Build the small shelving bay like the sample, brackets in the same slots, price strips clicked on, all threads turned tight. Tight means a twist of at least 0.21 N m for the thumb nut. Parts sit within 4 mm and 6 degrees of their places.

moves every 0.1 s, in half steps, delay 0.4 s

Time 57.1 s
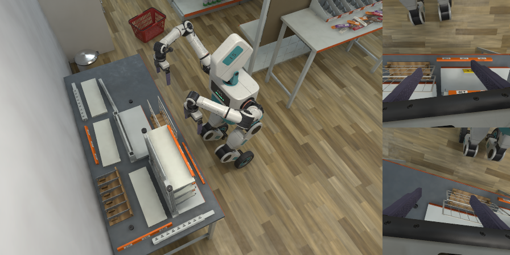C557 R448852580500600500555500417128e487799643 L498856484500600500555500417128e567801457

hold
R494510516498506503500 L510500507
R486526539493516510500 L527500518
R484540559488526518500 L537498525
R490552573483534525500 L535498523
R493560568482536524500 L528500519
R491564552486534517500 L522500517
R485564543491530511500 L517500511
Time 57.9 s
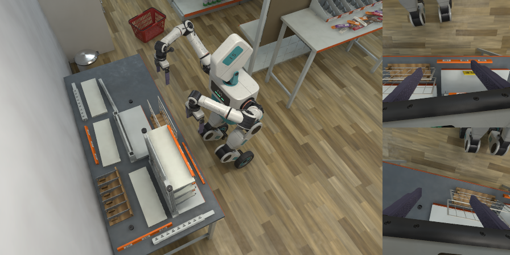C557 R446856586495600497548500412128e488802648 L502856487500600500555500417128e569801457

R471564536493528503500e480608523 L509502504
R459566528497528498500e490556508
R450560524503524492500e495500497 L500500500
R444548523507520490500e491460484
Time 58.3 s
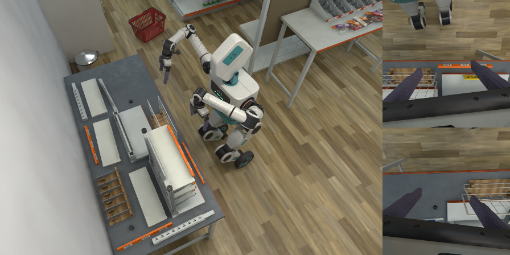C557 R444869599477597488524494403128e491825669 L508856491500600500555500417128e573800455

R436540520508518488500e490420469
R431530516508516488500e481410453
R432526515508514488500e466436446
R434526516507512490500
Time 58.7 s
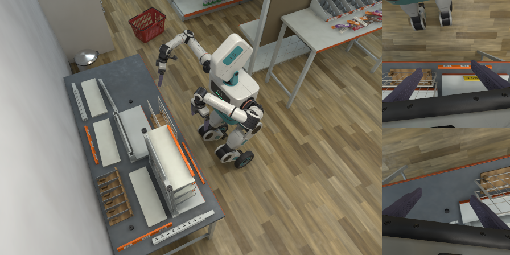C557 R434883604478597491506492401128e488839672 L509856491500600500555500417128e574800455

R446522516504508493500
R463518516502504497500
R479510510
hold
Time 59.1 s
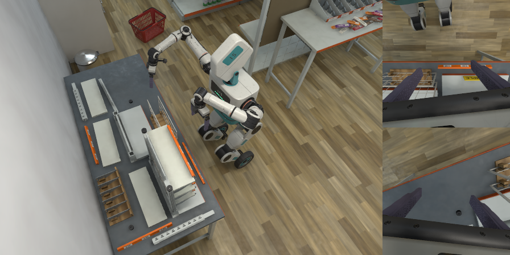C557 R422889608486599498494497400128e484824663 L509856491500600500555500417128e574800455

hold
hold
hold
B501500502
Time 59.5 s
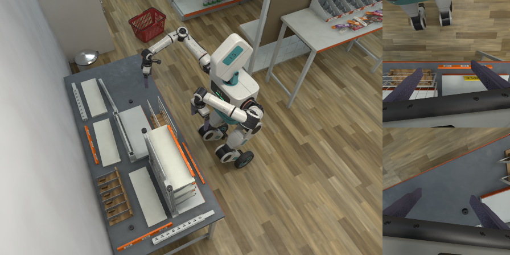C557 R413894611490599501490500401128e479821657 L509856491500600500555500417128e574800455

B507500510
B517500523
R498502496 L499502497 B528501538
B536502550
B543502559
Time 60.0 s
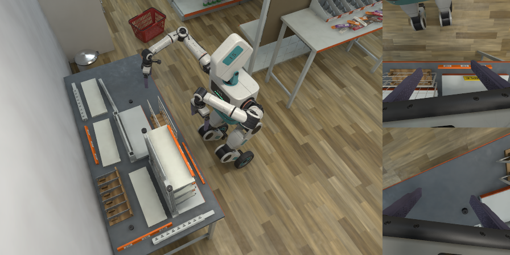C557 R413893611489599501490500400128e479821657 L509856491500600500555500417128e574800455

R499500497 B548503566
B551503571
L501502498 B552504573
R501498498 B552504572
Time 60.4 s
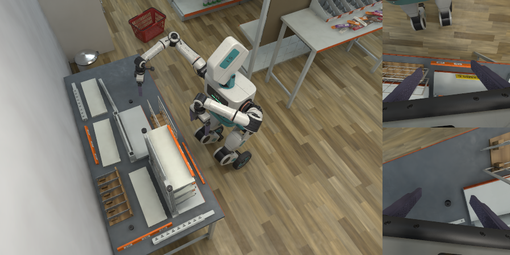C557 R400893587489599500501500400128e461821640 L508856478500600500564500423128e577800449

B549503569
B544502563
B538502554
R501498503 B531502542
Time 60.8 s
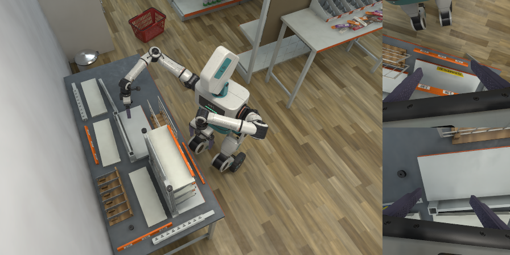C557 R382894535490599498522500402128e430821599 L511856452500600500579500438128e585800438

B522501530
R499500504 L499498502 B512500517
R498500506 L498498503
hold
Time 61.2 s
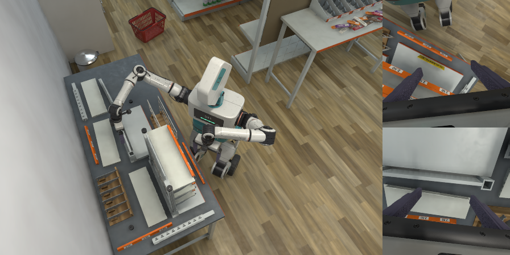C557 R376894485490599496540500409128e410821558 L519856429500600500589500455128e593800430

hold
hold
hold
R528492516500500500484
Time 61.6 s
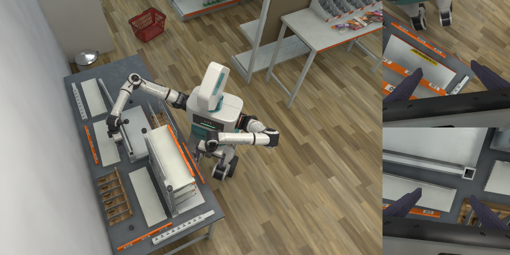C557 R376894470490599495546500411128e406821545 L522856422500600500592500460128e596800428

R554484534500500500464
R568478543
R571480545501500498460
R574480545501500498460
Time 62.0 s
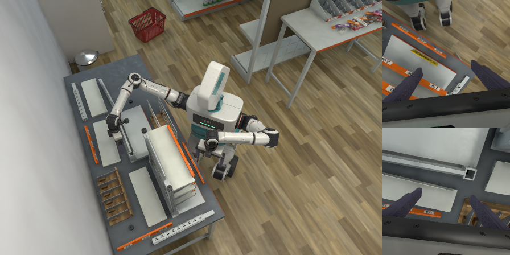C557 R376893471490599495546500411128e406821546 L522856423500600500592500460128e596800428

R574478547501500498460
R574478547501500498467
R574480547503500499470e520498542
R572480546e527480542
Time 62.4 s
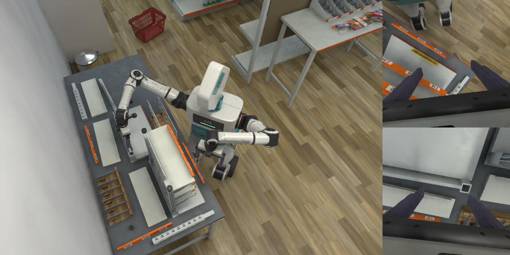C557 R387890478490599494546499411116e407827557 L522856423500600500592500460128e596800428

R568480543501500498491
R555486537
R540490527
R522494515
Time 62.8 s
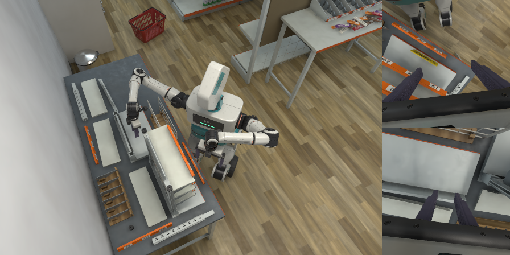C557 R405885489490599494546499411036e410831567 L522856423500600500592500460128e596800428

hold
hold
hold
hold
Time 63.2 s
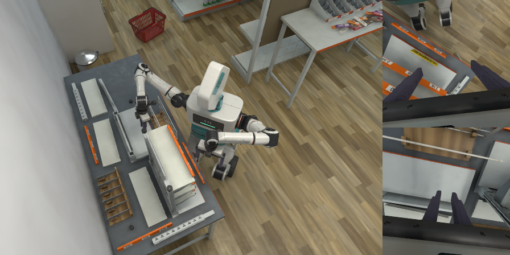C557 R417881497490599494546499411027e415828574 L522856423500600500592500460128e596800428

R497498498500502500500
R489496491497506498500
R476496482492510497500e493512496
R463492475489514498500e489520495
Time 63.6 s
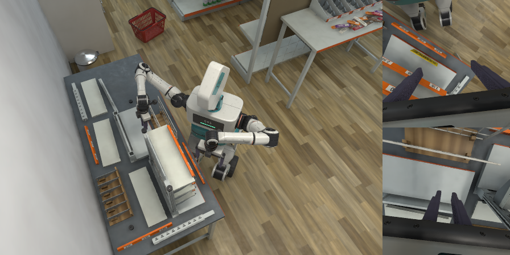C557 R418881497490599494546499411027e416828574 L522856423500600500592500460128e596800428

R452490468485520497500e487524494
R438488463482526495500e486528493
R426490460480530494500e482534488
R413494461480534494500e480540484
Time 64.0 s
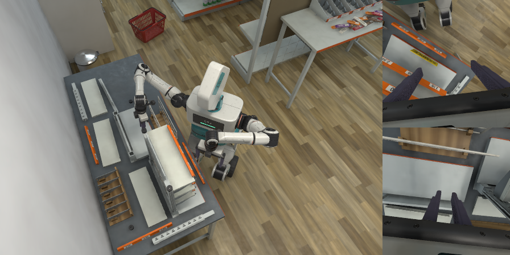C557 R415880494492599491541495409027e415829574 L522856423500600500592500460128e596800428

R402500463480538494500e480538479
R391506465482542495500e480540477
R383516470483544493500e478540471
R381526476487546491500e477540466
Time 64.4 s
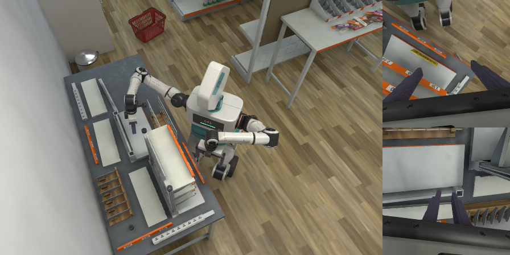C557 R400878486493598479521481404027e411835571 L522856423500600500592500460128e596800428

R380536482491548492500e479538459
R382548486494548494500
R386558493499548494500
R393562501502548494500e484526448 Le500500500
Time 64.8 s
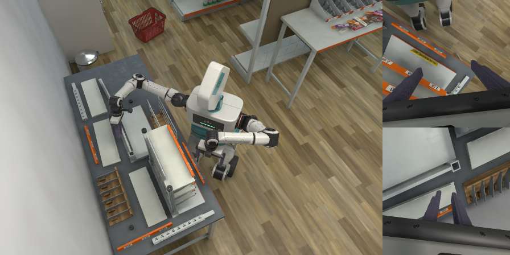C557 R376880479491595469489468406027e406844566 L522856423500600500592500460128e596800428

R403564505505546496500e486516449
R412560509509544501500e488514446
R422560515512540501500e490516443
R432554519513538502500e494510445
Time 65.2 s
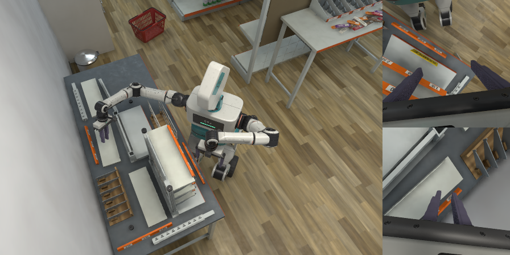C557 R351891477487595470454468417027e402853555 L522856423500600500592500460128e596800428

R441546523516534506500e494506448
R450536524516530506500e498500453
R456528526516528506500e500494454
R463518526514524507500
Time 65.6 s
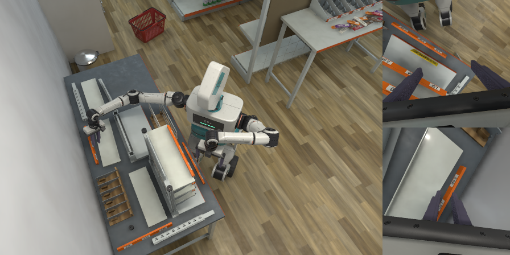C557 R332905480482597482429475434027e399857542 L522856423500600500592500460128e596800428

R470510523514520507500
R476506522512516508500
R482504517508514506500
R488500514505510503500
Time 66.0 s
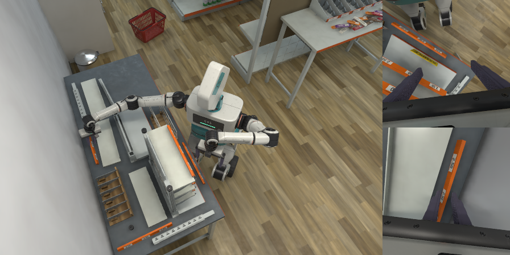C557 R322912485477597498417479449027e398857531 L522856423500600500592500460128e596800428

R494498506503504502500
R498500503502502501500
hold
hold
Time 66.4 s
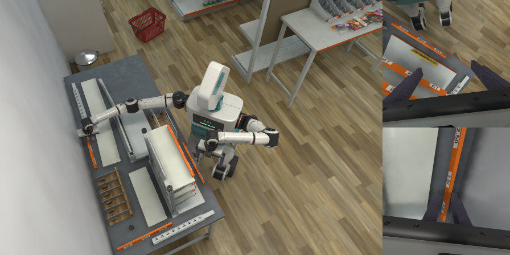C557 R317914489474596508412479457027e399857524 L522856423500600500592500460128e596800428

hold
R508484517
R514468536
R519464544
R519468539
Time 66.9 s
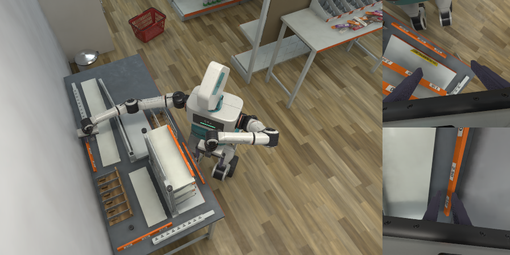C557 R317914490473596510411479458027e399856523 L522856423500600500592500460128e596800428

R515472532
R510480524
R504490512
hold
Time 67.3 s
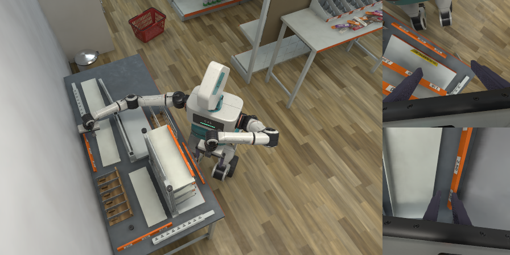C557 R319908496473596510412479458027e398856533 L522856423500600500592500460128e596800428

R501500498
hold
hold
B499500501
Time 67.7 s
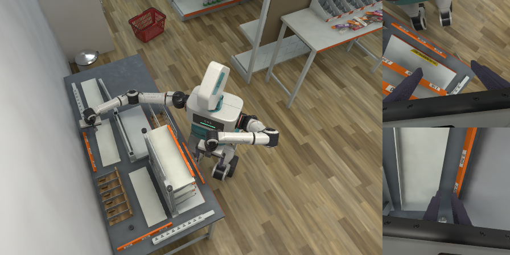C557 R322904502473596510412479458027e399854540 L522856423500600500592500460128e596800428

B500500511
B500500528
R501498496 B500500544
R501498496 L503500499 B500500553
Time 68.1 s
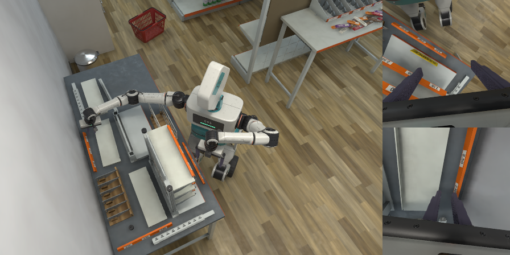C557 R322904501473596510411479458027e399854540 L522856423500600500592500460128e596800428

B500500553
B500500544
B500500527
hold
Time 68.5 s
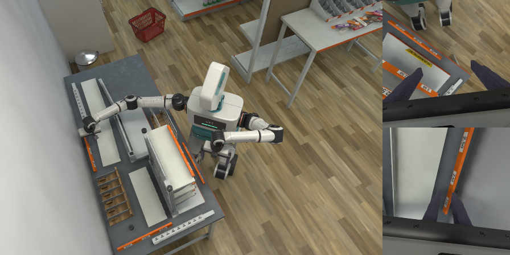C557 R325904480472596507416479450027e397854529 L531856422500600500595500469128e603800433

R498502503 L497500501
hold
hold
R500498500
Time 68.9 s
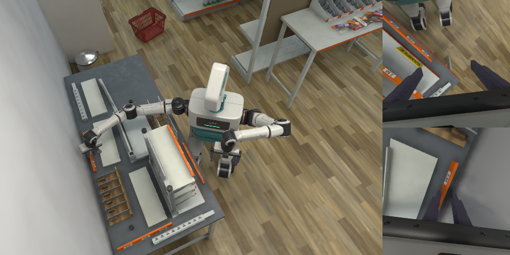C557 R330903457471596504422479441027e397854510 L542856422500600500598500480128e614800443

hold
R500500500
hold
hold
R487510520500504500500
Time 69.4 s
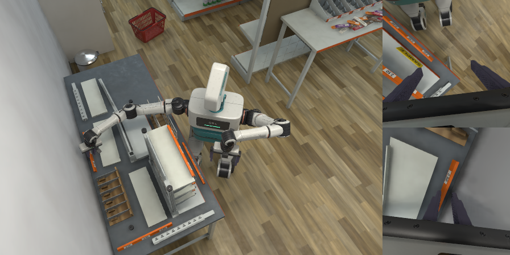C557 R330903458471596504422479441027e397854511 L542856422500600500598500480128e613800442

R472520541500508500500
R459528554498516499500
R452530557498520499500
R455524552500520500500
R462518542502518501500
R475518529501512503500
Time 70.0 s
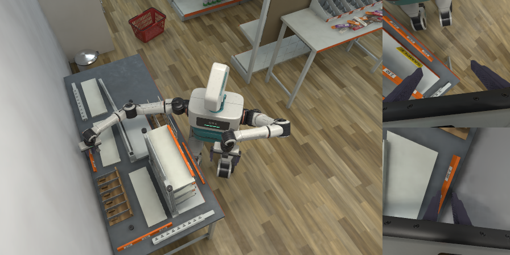C557 R327906462472596505420479443027e397855512 L542856422500600500598500480128e613800442

R488518518501506503500
R495510511502504501500
hold
hold
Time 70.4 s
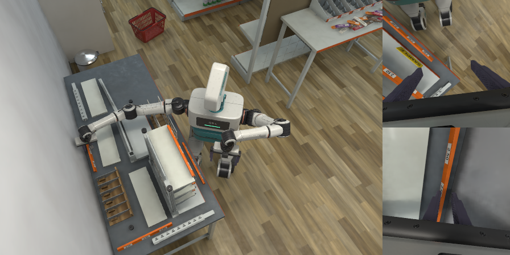C557 R318911473473596509413480456027e398855509 L542856422500600500598500480128e614800442

hold
R499520502
R501540503
R501544503
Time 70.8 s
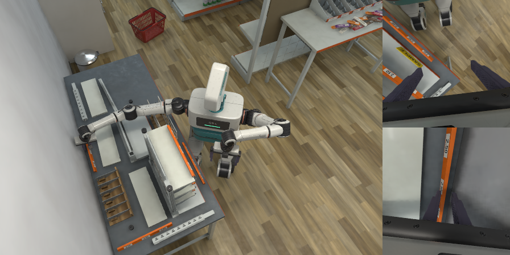C557 R316914476473596510411479459027e398856509 L542856422500600500598500480128e614800442

R499538502500498500500
R500530500
R500522500
R500512500
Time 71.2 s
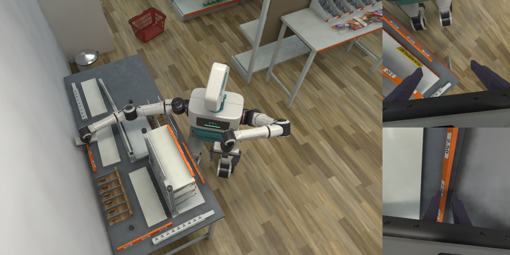C557 R316918476473596510411479459027e398857510 L542856422500600500598500480128e614800442

hold
hold
R500500500500500500473
hold
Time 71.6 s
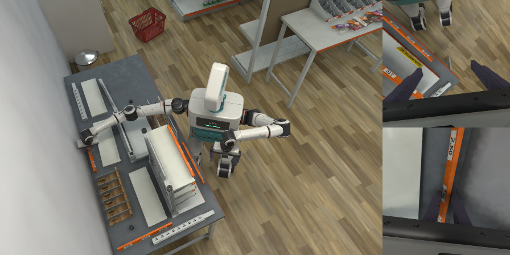C557 R316925476473596510412479458027e398859510 L542856422500600500598500480128e614800442

hold
hold
hold
hold
hold
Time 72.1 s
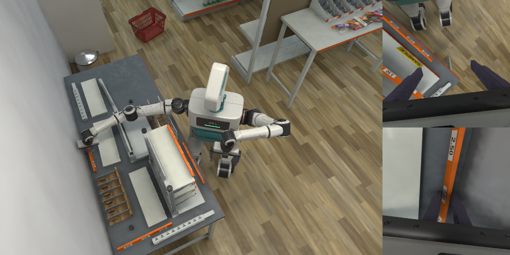C557 R316925476473596510412479458019e398859510 L542856422500600500598500480128e614800442

hold
R500482500 L504484519
R501462503 L508468539
R501456513502500501500 L510462546
R504462522 L508466542
R509466537 L507472533
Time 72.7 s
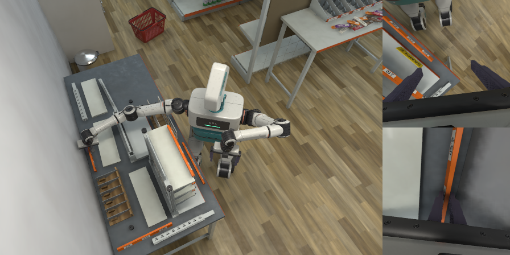C557 R316925476473596510412479458015e398859510 L542856422500600500598500480128e613800442

R510464550 L507480526
R510470546498500499500 L503488514
R508480532 Le500494507
R504490515
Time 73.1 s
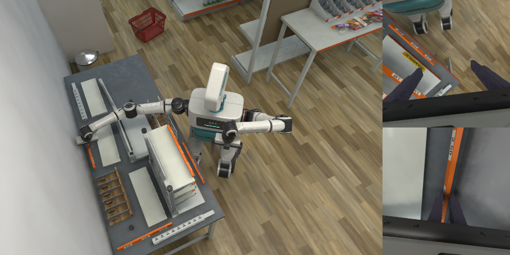C557 R317916480472595511412479458015e397857514 L544848432500600500598500480128e616797446

hold
hold
hold
hold
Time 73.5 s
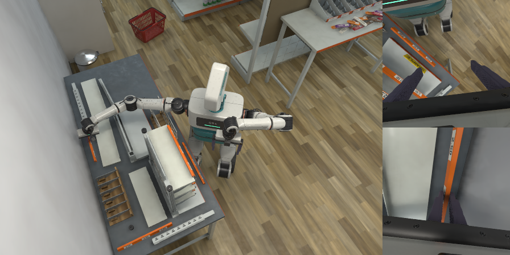C557 R319910488472595510412479458015e397853526 L544846434500600500598500480128e616796448

R500492500e500492500 L500494500e500492500
R500480500e500480500 L500480500e500480500
R500466500e500466500 L502466501e500466500
R500456500e500458500 L502456501e500458500
R500448500e499456497 L500448500e499454502
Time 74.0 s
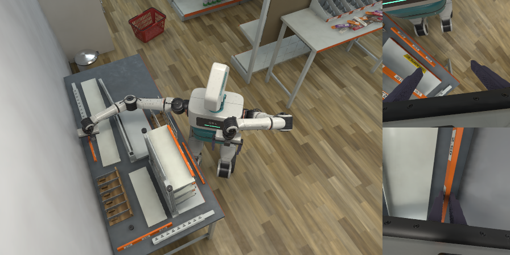C557 R319910488472596510412479458015e397853526 L544846434500600500598500480128e616795448

R500450500e499456497 L500450500e497456501
R499456502e500458500 L500456500e500458500
R500456500e500458500 L500458500e500458500
R500458500e500458500 L500458500e500458500
